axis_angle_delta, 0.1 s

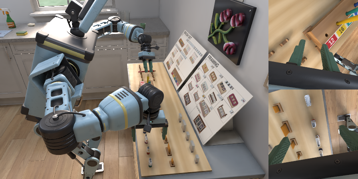R 411 -438 958, 0 1 -100, -100 1 0, 110. L 495 141 952, 6 -57 -82, -78 -54 32, 36. Base. Camera 318 -989 1559, 6 83 -55, 100 -9 -2

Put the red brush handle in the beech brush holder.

right position: 0.0 0.0 0.0
left position: 0.6 3.2 -0.2; rotation: 0.59 0.57 0.57 15.8
